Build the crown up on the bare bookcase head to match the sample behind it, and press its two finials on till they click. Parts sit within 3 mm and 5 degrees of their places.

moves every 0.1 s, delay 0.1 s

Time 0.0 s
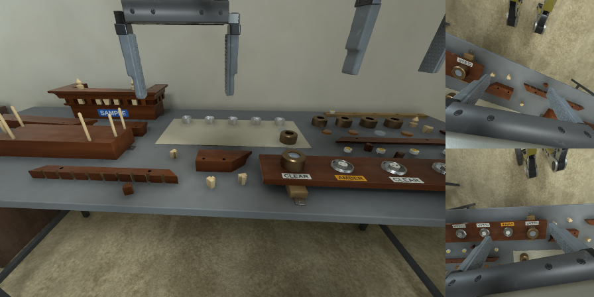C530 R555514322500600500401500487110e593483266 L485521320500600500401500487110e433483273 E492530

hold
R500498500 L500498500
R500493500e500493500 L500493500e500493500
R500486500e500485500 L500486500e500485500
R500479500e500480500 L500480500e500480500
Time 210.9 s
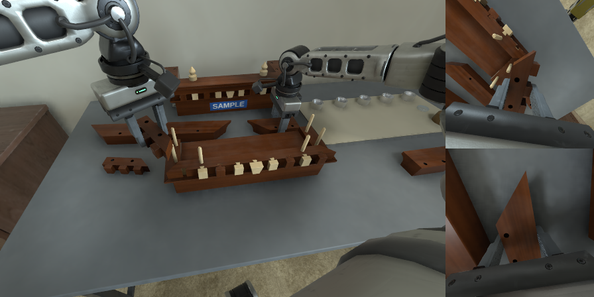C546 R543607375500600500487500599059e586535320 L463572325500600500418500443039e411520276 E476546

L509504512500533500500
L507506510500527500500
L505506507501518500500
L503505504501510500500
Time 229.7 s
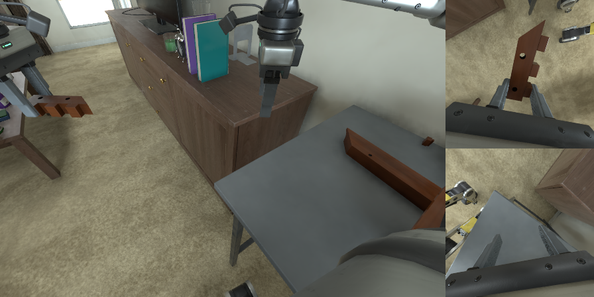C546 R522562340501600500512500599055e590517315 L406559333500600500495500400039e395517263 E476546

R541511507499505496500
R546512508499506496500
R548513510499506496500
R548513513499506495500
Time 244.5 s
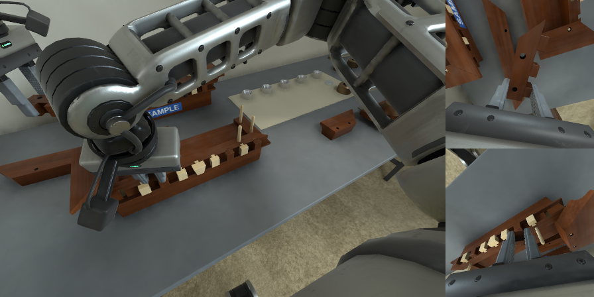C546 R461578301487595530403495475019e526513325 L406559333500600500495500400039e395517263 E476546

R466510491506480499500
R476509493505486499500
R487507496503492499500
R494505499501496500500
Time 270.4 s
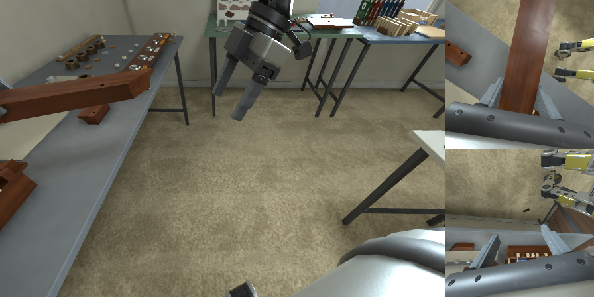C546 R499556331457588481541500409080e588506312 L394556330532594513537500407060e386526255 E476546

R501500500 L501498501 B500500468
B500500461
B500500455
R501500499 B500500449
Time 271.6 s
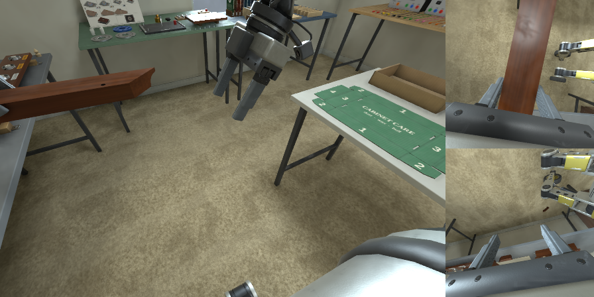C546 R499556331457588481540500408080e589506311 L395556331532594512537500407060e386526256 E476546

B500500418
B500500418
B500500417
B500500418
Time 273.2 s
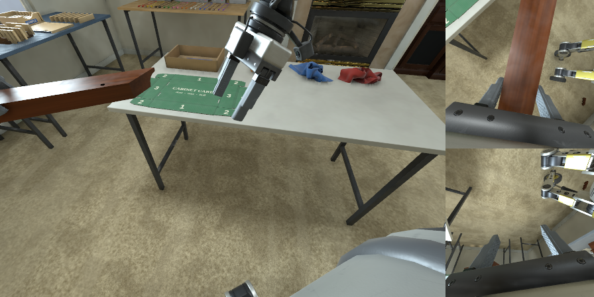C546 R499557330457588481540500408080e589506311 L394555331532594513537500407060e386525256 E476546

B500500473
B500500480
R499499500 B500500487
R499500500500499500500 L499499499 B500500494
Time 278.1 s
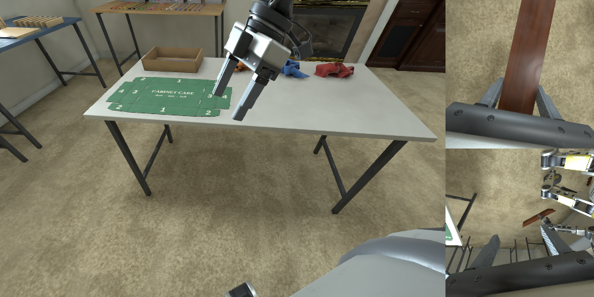C546 R499556331457588481541500409080e588506312 L386699226474595519557499582060e445602180 E476546

L487510466500481501500
L488509466500481501500
L488510466501482501500
L489509468501484501500
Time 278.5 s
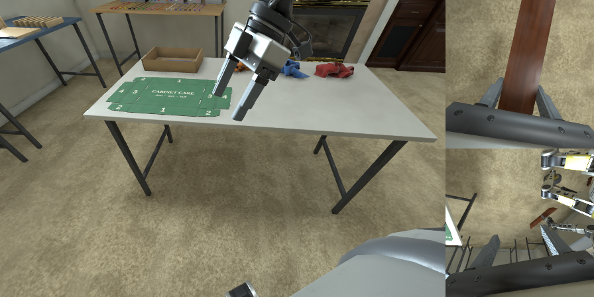C546 R499557331457588481541500409080e588506312 L381705210469594510531500595060e445603182 E476546

L490507471500486501500
L493505480500490501500
L496503488500494501500
L498500494
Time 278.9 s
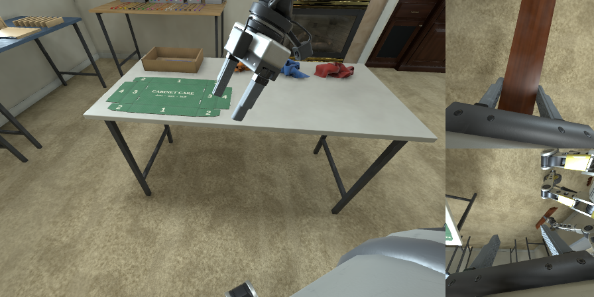C546 R499557331457588481541500409080e588506312 L377708199468594505512499599060e443604183 E476546

L499499498500499501500
hold
L501499501500500502500
hold
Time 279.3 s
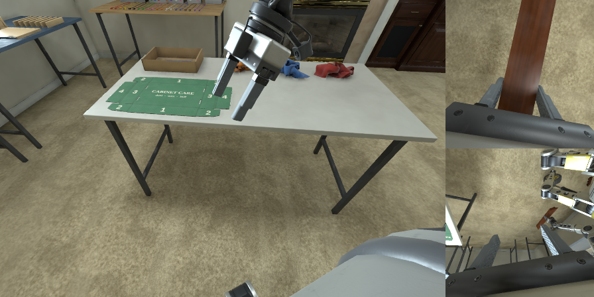C546 R499557331457588481541500409080e588506312 L377708198467594504510500599060e443604184 E476546

hold
hold
hold
R500501500 L499500500
R500504500e500504500 L499503500e501504499
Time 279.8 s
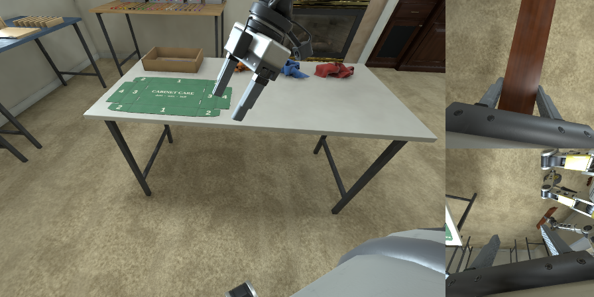C546 R499557331457588481541500409080e588506312 L377709198466594504511500599060e443604184 E476546

R500509500e500509500 L500507500e502509499
R501513500e500514500 L501512500e503514499
R501517500e500518500 L500516500e502518499
R500521500e500521500 L500520500e501521500
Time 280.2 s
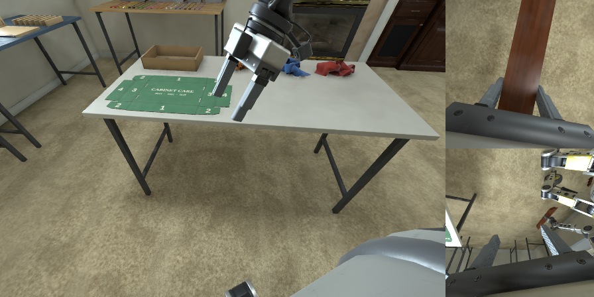C546 R499557331457588481541500409080e588507312 L377709198466594504511500599060e443605184 E476546

R500524500e500522501 L499523500e499521502
R500525500e500522501 L499523500e498521503
R500522500e500520500 L500520500e500520501
R500520500e500519500 L500518500e502519499
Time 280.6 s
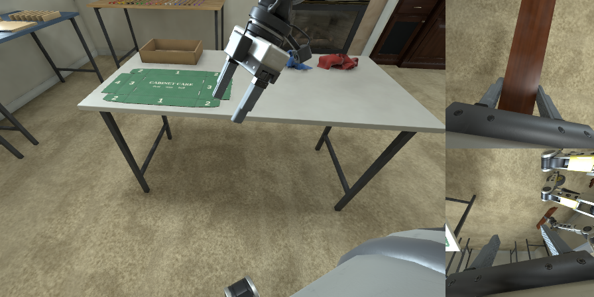C546 R499558331457588481541500409080e589508312 L377710199466594504511500599060e442605185 E476546

R500520500e500520500 L500519499e502520499
R501521500e500521500 L500519500e502521500
R501519500e500520500 L500518500e503520499
R500519500e500520500 L500519500e502520499
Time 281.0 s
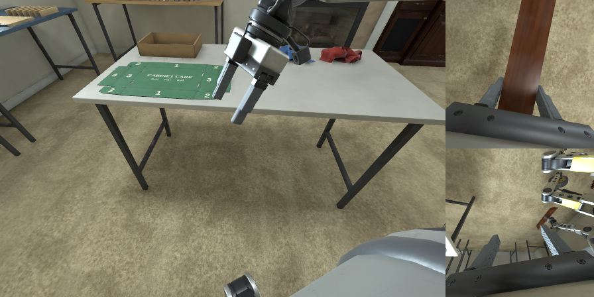C546 R499558331457588481541500409080e589508312 L377710199466594504511500599060e442605185 E476546

R500521500e500520500 L500520499e501520500
R500521500e500520500 L500519500e501520500
R500519500e500519500 L500517500e502519499
R500518500e500519500 L500517500e502519499
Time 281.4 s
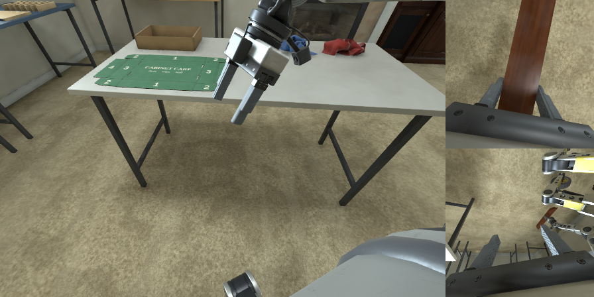C546 R499559331457588481541500409080e588508312 L377710198466594504511500599060e442605185 E476546

R500518500e500519500 L500517500e502519499
R501518500e500519500 L500517500e503519499
R501519500e500519500 L500518500e502520499
R500520500e500520500 L500519500e501520500
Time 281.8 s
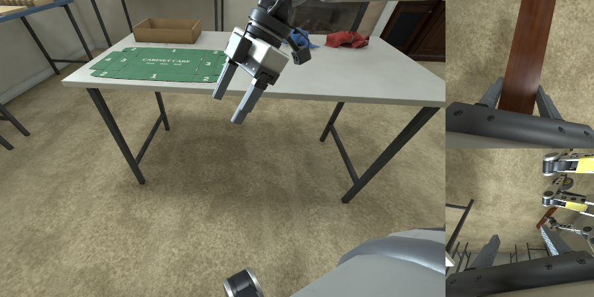C546 R499558331457588481541500409080e589508312 L377710198466594504511500599060e442605185 E476546

R500519500e500519500 L499518500e502520499
R500520500e500520500 L499518500e502520499
R500521500e500521500 L500519500e502520500
R500521500e500520500 L500519500e501520500
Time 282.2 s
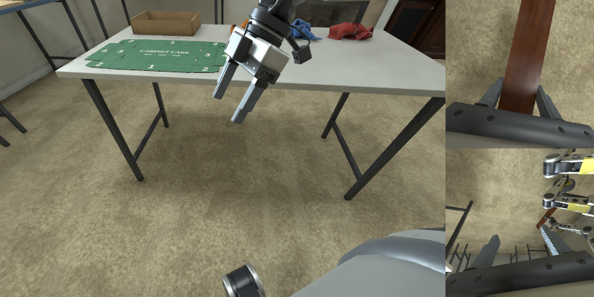C546 R499558331457588481541500409080e588508312 L377710198466594504511500599060e442605185 E476546

R500519500e500519500 L500518500e502520499
R500519500e500520500 L500518500e502520499
R500519500e500520500 L500519500e502520500
R501518500e500519499 L500517500e503520499
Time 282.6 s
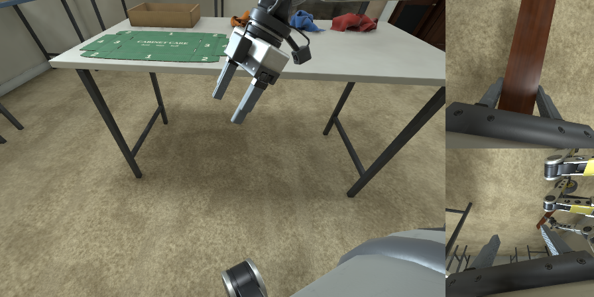C546 R499558331457588481541500409080e588508312 L377710198466594504511500599060e442605185 E476546

R501514500e500518499 L500512500e507519496
R500509500e500512499 L500507499e506513496
Re499505500 L499503500e501506499
R500501500
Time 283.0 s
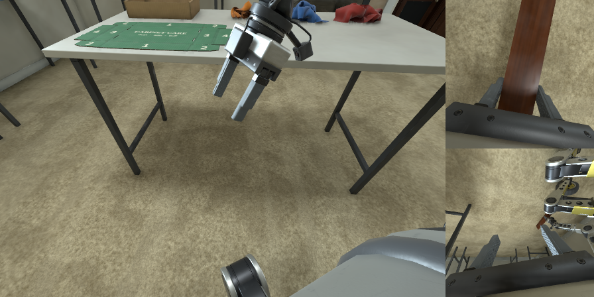C546 R499556330457588481541500409080e588506312 L377708198466594504511500599060e443604184 E476546

hold
hold
hold
R500500500 L500498500
R500495500e500495500 L500493500e502495499
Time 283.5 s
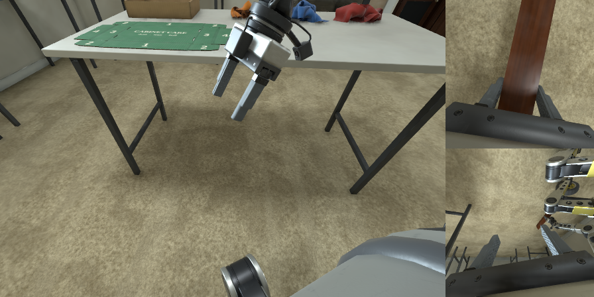C546 R499557330457588481541500409080e588506312 L377708198466594504511500599060e443604184 E476546

R500487501e500487500 L500486500e501487500
R500480501e500480500 L500479500e501480500
R500476500e500477500 L500474500e503478498
R500475500e500477499 L500473500e504478497
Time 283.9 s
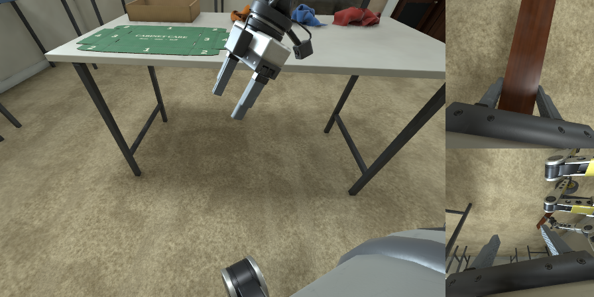C546 R499556331457588481541500409080e588505312 L377708199466594504511500599060e444602183 E476546

R500477500e500478499 L500476500e503479498
R501479500e500479500 L500478500e502480500
R501480500e500480500 L500479500e501480501
R500480500e500480500 L499478500e501479500
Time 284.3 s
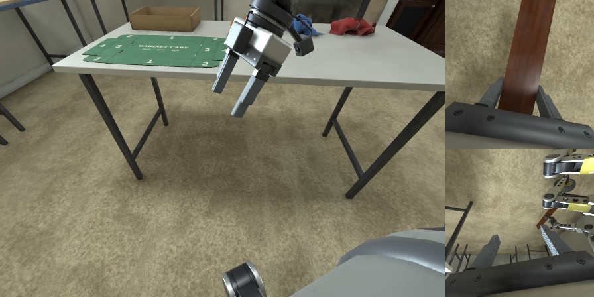C546 R499555331457588481541500409080e588504311 L377706198466594504511500599060e444602183 E476546

R500481500e500480500 L500479500e500480500
R500485500e500481501 L500484500e497481503
R500492500e500488501 L500492500e495488505
Le498496503
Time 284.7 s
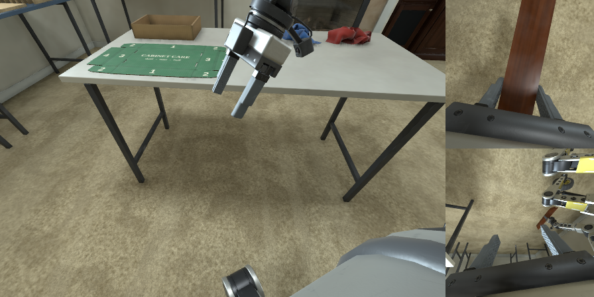C546 R499556331457588481541500409080e588506312 L377708198466594504511500599060e443603184 E476546

hold
hold
L500498500
hold
L498498499
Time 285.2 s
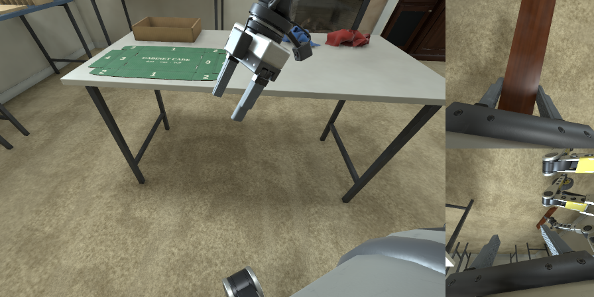C546 R499557331457588481541500409080e588506312 L377709198466594504511500599060e443604184 E476546

L496499497500500502500
L493499495500501502500
L489499493
L485500491500501502500
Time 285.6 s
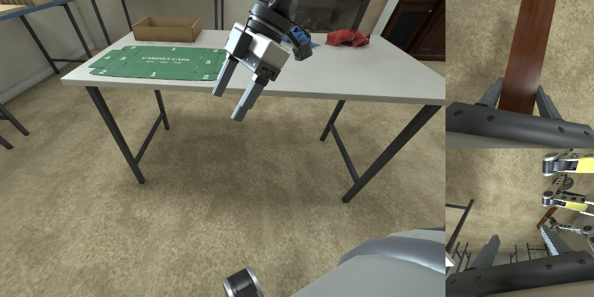C546 R499557331457588481541500409080e588506312 L375709197466594504511500599060e440603183 E476546

L483500489500502502500
L482500488500502502500
L482500487501502503500
L484500489
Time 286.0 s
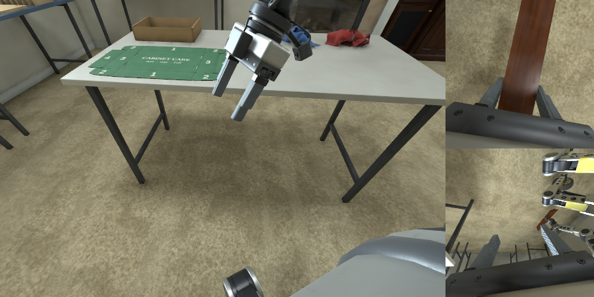C546 R499557331457588481541500409080e588506312 L367709192464593505514500599060e431601182 E476546

L486499490500501502500
L488499493
L492499494
hold
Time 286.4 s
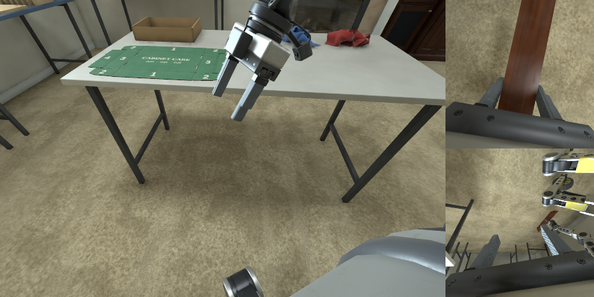C546 R499557331457588481541500409080e588506312 L362710188462592506515500599060e424600183 E476546

L499499499
hold
hold
hold
R500502500 L500501500e500504499
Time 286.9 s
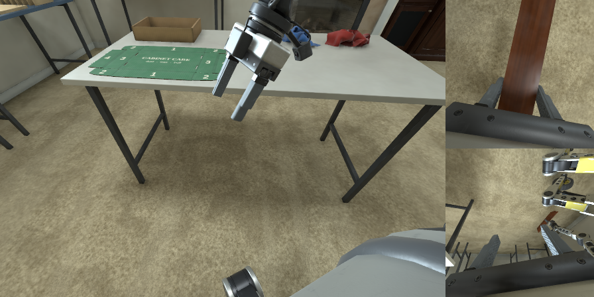C546 R499557331457588481541500409080e588506312 L361710188462593506515500599060e424600183 E476546

R500507500e500506499 L500506500e502507498
R501513500e500512499 L500512500e502513498
R501518500e500518500 L499517499e501518499
R500522500e500522500 L499522499e498521502
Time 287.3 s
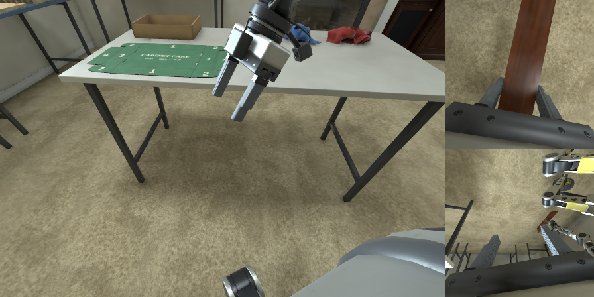C546 R499557331457588481541500409080e588506312 L361710188463593506515500599060e424600183 E476546

R500526500e500523501 L499526500e494522507
R500524500e500522500 L500523500e497521504
R500521500e500520500 L499519499e500520500
R500520500e500520500 L499519500e501520499
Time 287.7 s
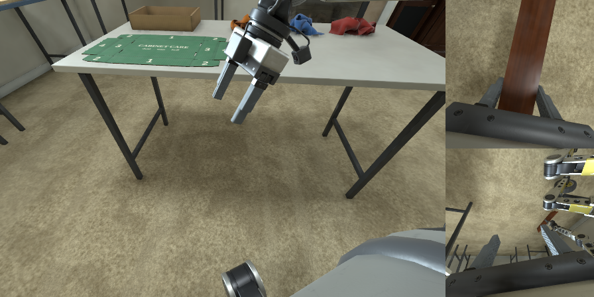C546 R499558331457588481541500409080e588506312 L361711188462593506515500599060e422600185 E476546

R500520500e500521500 L499520500e501521499
R501520500e500521500 L500520500e501521499
R501521500e500520500 L500520500e500520500
R500520500e500520500 L500518500e502520498
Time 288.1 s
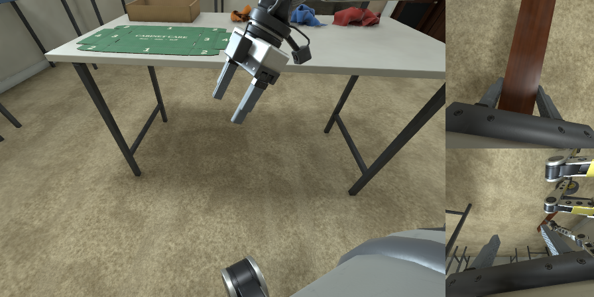C546 R499559331457588481541500409080e589507312 L361711188462592506515500599060e422600185 E476546

R500519500e500520500 L499518499e502520497
R500520500e500520500 L500520499e501520499
R500520500e500520500 L499519500e501520499
R500519500e500520500 L499518500e502520498
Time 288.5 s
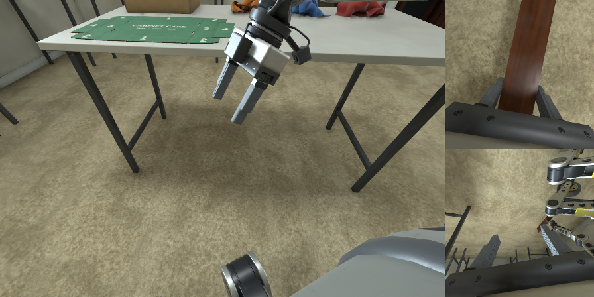C546 R499558331457588481541500409080e588507312 L361711188462592506515500599060e422600185 E476546

R501519500e500520500 L500519500e502520498
R500520500e500520500 L500520500e501520499
R500518500e500519500 L499517500e504520496
R500514500e500518499 L499512500e509519490
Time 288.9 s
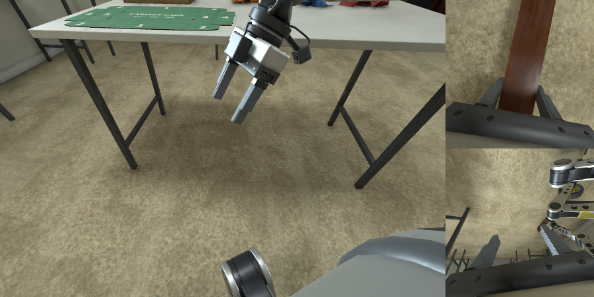C546 R499558331457588481541500409080e588506312 L361711188462593506515500599060e422600184 E476546

R500508500e500511499 L500506499e506513492
R500502500 Le502505497
hold
hold
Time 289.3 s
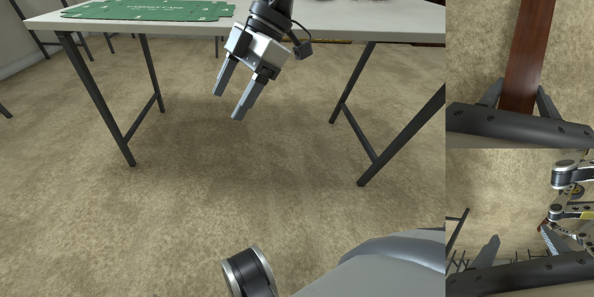C546 R499556331457588481541500409080e588506312 L361709188462593506515500599060e424600182 E476546

hold
B500500501
B500500506
B500500513
B500500521
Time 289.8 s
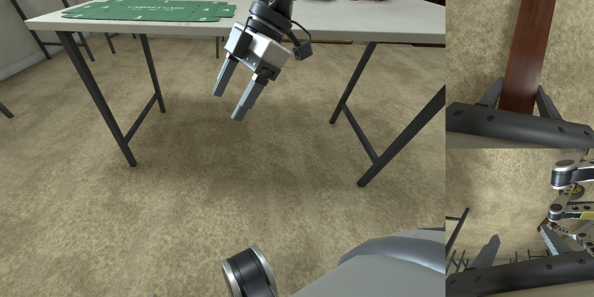C546 R499557331457588481541500409080e588506312 L361709188462593506515500599060e424600182 E476546

B500500528
L500499499 B500500534
B500500540
B500500547
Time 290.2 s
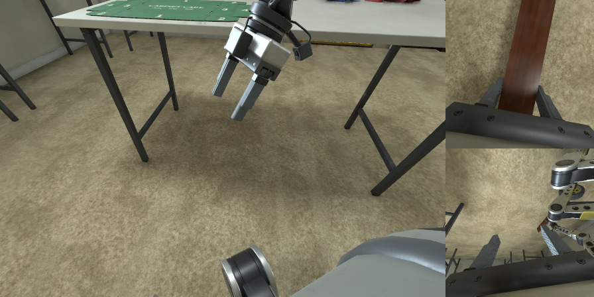C546 R499557331457588481541500409080e587506313 L361709187462593506515500599060e425600181 E476546

R499500500 L500500499 B500500553
B500500558
B500500563
B500500568
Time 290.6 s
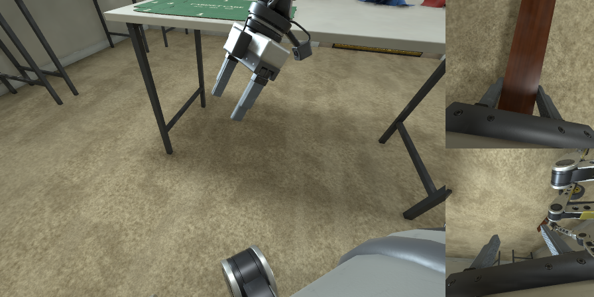C546 R498556331457588481541500409080e586506314 L361710187462593506515500599060e425600180 E476546

B500500572
B500500575
B500500577
B500500580
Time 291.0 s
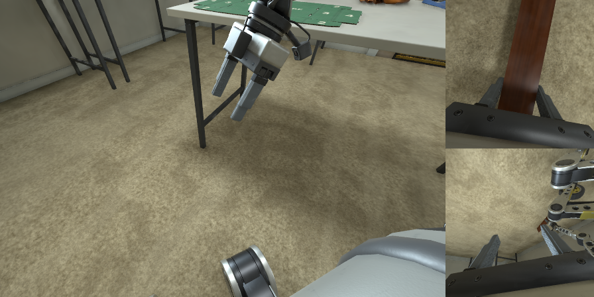C546 R498557331457588481541500409080e585506314 L361710187462593506515500599060e425600180 E476546

L500499499 B500500582
L500499499 B500500582
B500500582
B500500582
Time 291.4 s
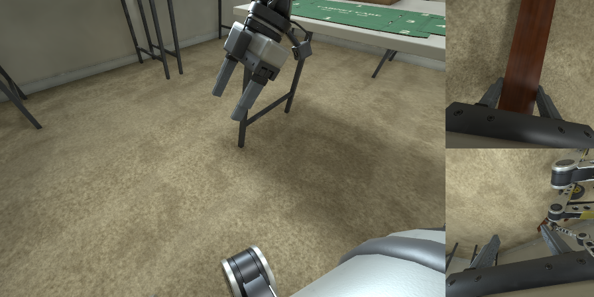C546 R498557331457588481541500409080e585506315 L361709187462592506515500599060e425600180 E476546

B500500581
B500500580
B500500578
B500500574
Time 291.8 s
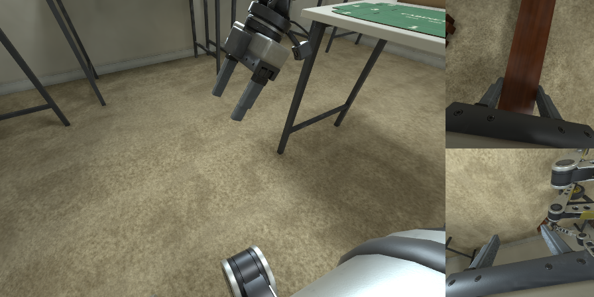C546 R498557331457588481541500409080e585506314 L361709187462592506515500599060e425600180 E476546

B500500570
B500500567
B500500563
B500500557
